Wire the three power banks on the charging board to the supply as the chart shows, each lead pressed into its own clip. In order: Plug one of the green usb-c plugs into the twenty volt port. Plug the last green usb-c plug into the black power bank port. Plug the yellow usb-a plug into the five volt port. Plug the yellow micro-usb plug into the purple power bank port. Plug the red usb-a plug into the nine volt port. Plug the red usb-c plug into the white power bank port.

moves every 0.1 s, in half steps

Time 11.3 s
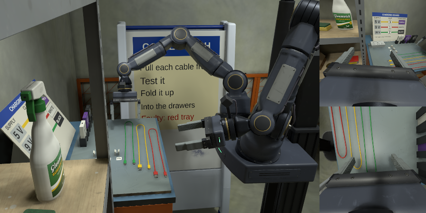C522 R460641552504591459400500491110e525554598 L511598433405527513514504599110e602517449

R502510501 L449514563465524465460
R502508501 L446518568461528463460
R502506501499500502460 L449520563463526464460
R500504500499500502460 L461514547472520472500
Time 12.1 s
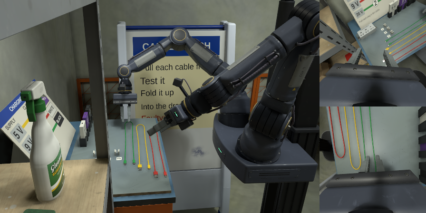C522 R460643552503591459400500491016e525555599 L494604452426565517545529584059e600518445

L485508521488508488460
L489508519490508489472
L492504514493506491500
L493502512492506493500
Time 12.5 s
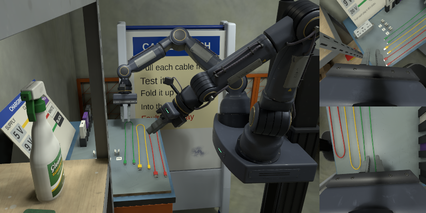C522 R460643552503591459400500491016e525555599 L491606456432571516552531580016e595518444

L493502512492506493500e481500496
L493504512492506493500e478498501
L494504510494504494500e479496513
L495504513492504493500
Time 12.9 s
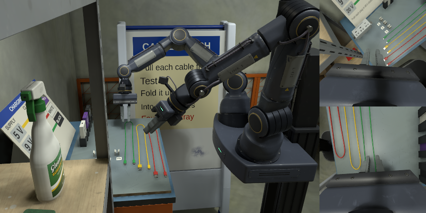C522 R460643552503591459400500491016e525555599 L489607458436575514556533576016e591518444

L492504514492506493500
L493504512492506493500
L494504510495506492500
L482510522486510485500e453496568
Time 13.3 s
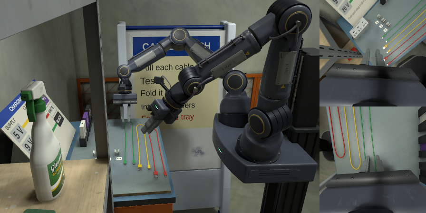C522 R460643552503591459400500491016e525555599 L487608460440579513561534572016e586516451

L465526540473518475500e416500627
L453536556464526467500e394516660
L452542558461528463500e393540658
L455546553462528462500e398560642
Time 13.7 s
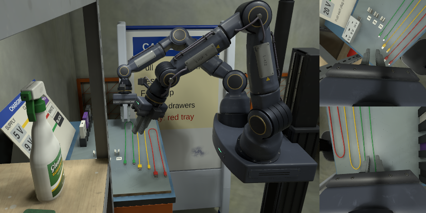C522 R460644552503591459400500491016e525555599 L478615470460592501578533553016e568519479

R504498498 L458552547462526462500e401578632
L461558542461526463500e409590616
L464564537461526463500e415604605
L471572529461528463500
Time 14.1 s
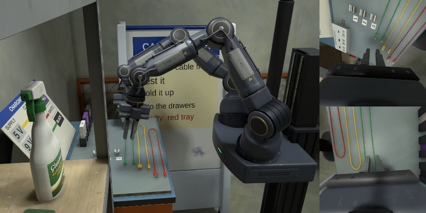C522 R460644552503591459400500491016e525554599 L470627479484597480593521529016e549537504

L479578520463526464500
L489572510466524466500e445612558
L497556501471520474500e467604557
L501534498482514483500e483574541
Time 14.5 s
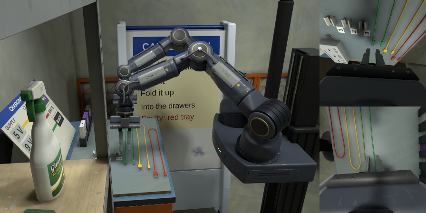C522 R460644552503591459400500491016e525555599 L467642482501590457600503509016e539560517

Le492534518
hold
hold
hold
hold
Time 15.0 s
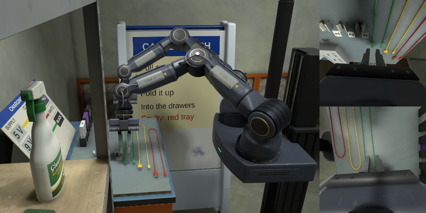C522 R460644552503591459400500491016e525554599 L467643482503589455600500507016e538564520

hold
R502498497 L505498496
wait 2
R501498498
hold
R501502498500498500500 L501502498
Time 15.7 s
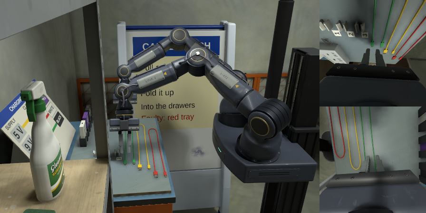C522 R460644552504591459400500491016e524554599 L467643482503589455600500507016e538563520

R497518498500492500500 L500516496500496500500e492528509
R493530496500488500500 L501524494e492536514
R495524497500490500500 L502518497499496502500
hold
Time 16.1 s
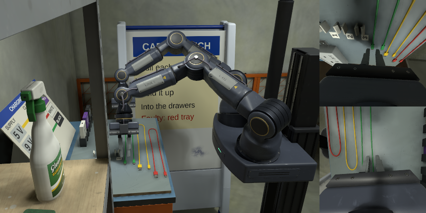C522 R459648551506591459401500485016e521559598 L467647482504589455600501509016e537568522

L503498499500500500500
hold
hold
hold
L502492497501500503500
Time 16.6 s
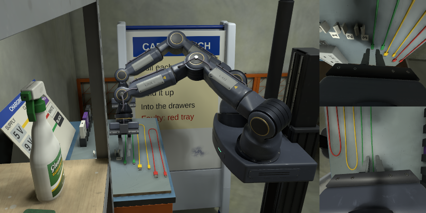C522 R459648552506591459401500485016e521559598 L467647482504589455600500509016e537568522

L501478494500500504500
L500458488499500509500
L500440484501500514500e523456493
L502424478502502520500e534438490
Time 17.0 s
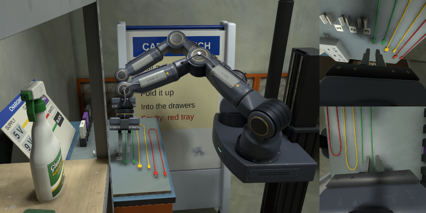C522 R459648552506591459401500485016e522559598 L466640480499589455599506509016e540563522

L507410472501502522500e543430486
L514404469502500524500e551426484
L521404464504500525500e560420477
L532404458506502525500e569414466
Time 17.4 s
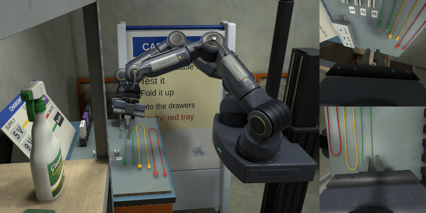C522 R459648552506591459401500485016e522559598 L468621474483589457597523509016e552547518

L542412455509502524500e575416456
L551426453512502523500e580420447
L556444456514504520500e580424438
L560464461514506515500e578432427
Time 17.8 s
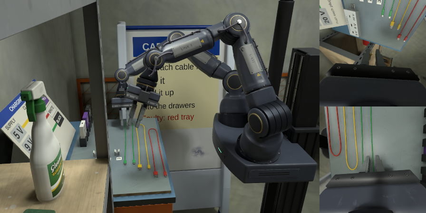C522 R459648552506591459401500485016e521559598 L478605465468588465592537509016e568529507

L561482467515506514500e573442422
L562498474516508512500e569452418
L560512484517510507500e559462416
L558524492518510506500e551470417
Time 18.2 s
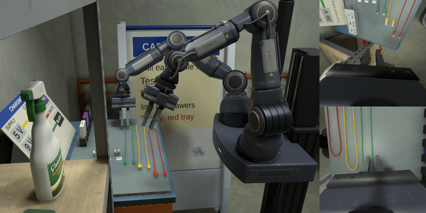C522 R459648551506591459401500485016e521559598 L490604459459588478590544508016e583519490

L551528500517510503500e541478422
L547530507515510502500e533486429
L541528510513510501500e525490438
L533524510511508502500e517494452
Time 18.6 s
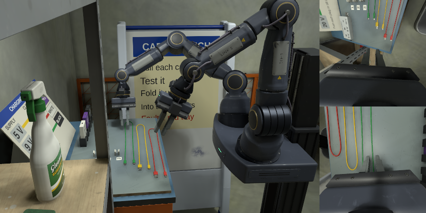C522 R459648551506591459401500485016e521559598 L499610460456589491589545507016e591515474

L524518510507508500500
L517510507504504500500
L510504503503502499500
L504500500
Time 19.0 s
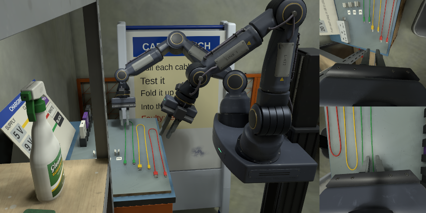C522 R459648551506591459401500485016e521559598 L503613462455589496589545505016e593515469

hold
hold
hold
L500496500
L499492502502500501500
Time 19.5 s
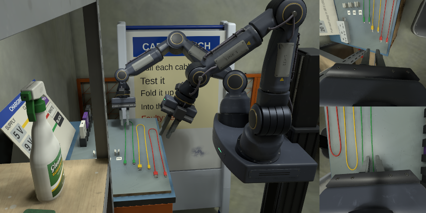C522 R459648551506591459401500485016e521559598 L503613462456590496589544505016e592515469

L496482502505500503500
L492472505506502506500e512500468
L487464506509502505500e514502457
L485458505510504506500e513504450
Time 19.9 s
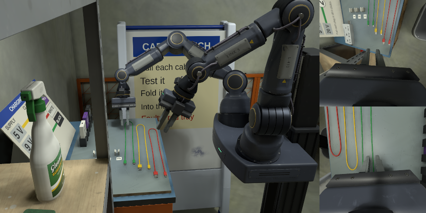C522 R459648551506591459401500485016e521559598 L500607463453588501588547507016e595515464

L484454504513504505500e512506444
L481450505513502505500e509508433
L481450501514502504500e502512425
L479452497516502500500e495516418
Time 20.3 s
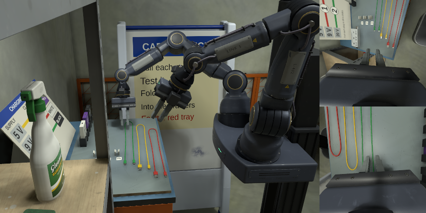C522 R459648551506591459401500485016e521559598 L496597464451586511587549509016e597516450

L476460493517502498500e484522412
L474470489516502496500e471528411
L471484490515502490500e456532414
L468498491513500487500
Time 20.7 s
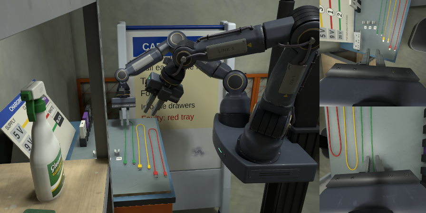C522 R459648551506591459401500485016e521559598 L489592462455587522589543514016e591522433

L464516495510500483500
L461532496506498478500e411546438
L460550502501498475500e399546459
L459562511495500474500e392546478
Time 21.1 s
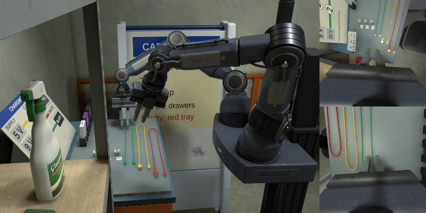C522 R459648551506591459401500485016e521559598 L481600462470592524595527516016e574531420

L460574516491500472500
L464578523484498472500
L467584529477498472500
L472582532471500474500
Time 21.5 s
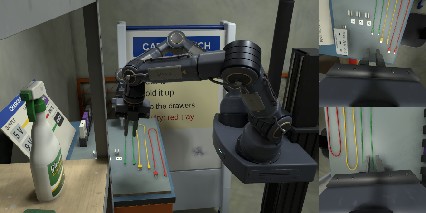C522 R459648551506591459401500485016e521559598 L473617467490599511599509514016e550541422

L478580533469502477500
L482574534464502481500
L485566533464502486500
L488556532463502488500
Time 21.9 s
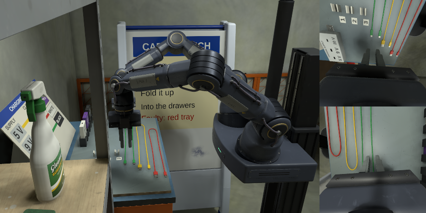C522 R459648551506591459401500485016e522559598 L469632473503599487599498512016e531550437

L490546529463502492500
L491536527465502496500
L494528522470502499500
L496520519474502501500
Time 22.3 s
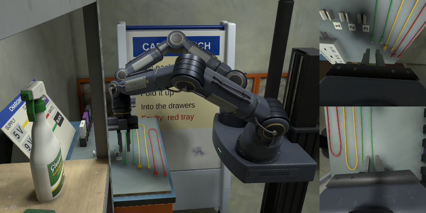C522 R459648551506591459401500485016e522559598 L467640479506593464599498511016e521556453

L498514515478502501500
L499510513485502503500
L500504507490502501500
L501500503
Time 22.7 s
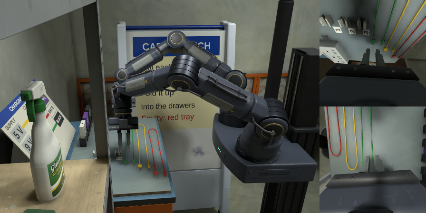C522 R459648551506591459401500485016e522559598 L466641481505589455600500510016e519558461

hold
hold
R503500499 L501524498
R503502499 L501546498502500501500
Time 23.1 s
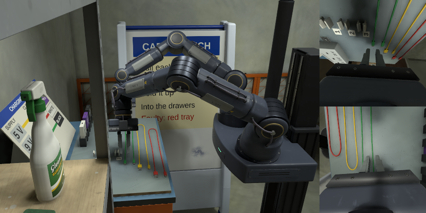C522 R459648551506591459401500485016e522559598 L466645481505589455600500510016e518559461

R503512499 L501550498
R503520499 L503536499
R503520499500502500500 L502522501
R501514498 L502512501
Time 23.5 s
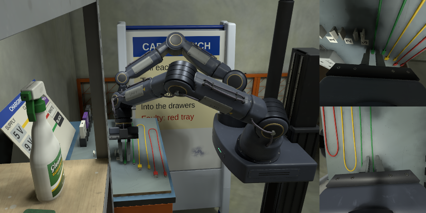C522 R459652551506591459401500485016e521560598 L466652481504589455600500510016e517563462

L503504499
hold
hold
R503502499500500500484 L503502499500500500484
hold
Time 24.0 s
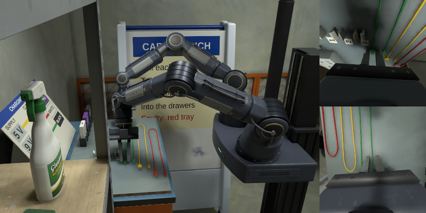C522 R459652551506591459401500486016e520561598 L466652481504589455600500510016e516563462

hold
hold
hold
hold
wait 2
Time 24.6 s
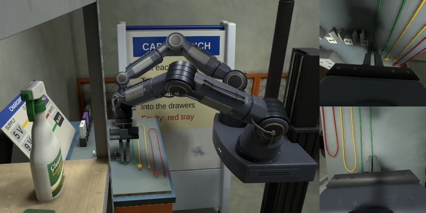C522 R459652552506591459401500486003e520561599 L466652482504589455600500510009e516563462

R498484487501500503500 L496480486499500506500
R493466473500502507500 L491460472497500512500
R484448440499502509500 L483442441495500516500
R479446413498502511500 L477442417495500516500
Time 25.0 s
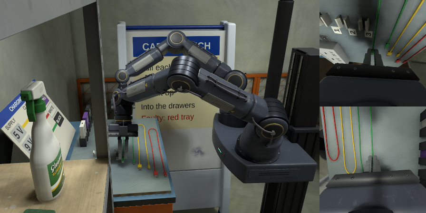C522 R457647546502591459401497486003e521558596 L464646476498588453599507510009e520558459

R471460392499504509500 L471456395496498514500e526472444
R469480387499504509500 L469474387496498514500e521486440
R468500384499504509500 L469494382495500516500e518494446
R471512392498504511500 L470506389495500516500e514500453
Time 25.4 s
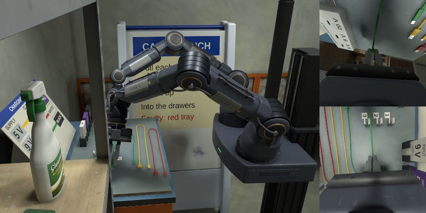C522 R450642523496591459401490489003e517558582 L457640454489587451598518510009e525553447

R479520418498504511500 L478514415495500516500
R486520448499504509500 L484512444495500516500
R494512478499502506500 L495508474
L501502491498500503500
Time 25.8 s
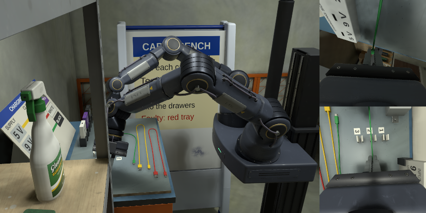C522 R447646511490590458402485491003e514561574 L453642441481584449596527509009e526553442

hold
hold
R497510505 L497510501
R492520505 L493522500
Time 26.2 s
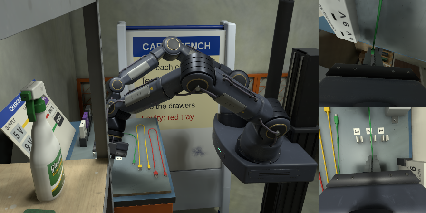C522 R446646511490590458402484491003e513562574 L453643441481584449596528509009e526553442

R492524505 L494528499502500501500
R498520503502500501500 L499524497
R502516504 L502520497502502501500
R501510503 L499514497
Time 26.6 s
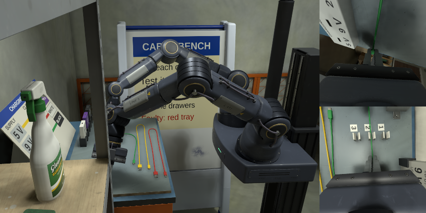C522 R445651511490590458402484491003e512565574 L452649441480584450596528509009e524556442

R498504503 L497506498
R495500501 L495500497
R492498502 L492498498
R490498501 L489496498502498501500
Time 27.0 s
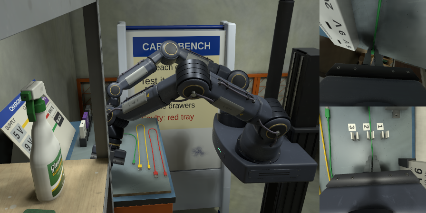C522 R444652511490590458402484491003e511566573 L451650440480585450596528509009e523558443

R492498498 L490488501506494506500
R495498492 L492478502511490513500
R501498491 L492468509524482523500
R503498488 L490464517533474531500e529478466
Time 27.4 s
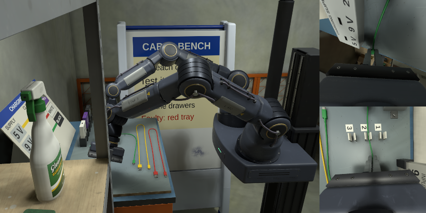C522 R443652510489590459402484491003e511567571 L448646441476587456592534519009e525555441

R504498486 L489460523539470537500
R504498489 L488464528539470537500
R504498489 L489464535539470537500
R503500490 L491472539536472533500e524466507
